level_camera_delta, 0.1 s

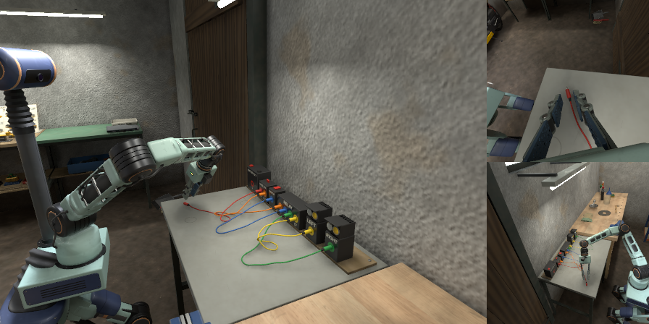R -235 492 1127, -43 80 41, 68 -1 73, 28. Base. Camera 559, -1 30 95, 100 3 0

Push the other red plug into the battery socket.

R500503500500500500500
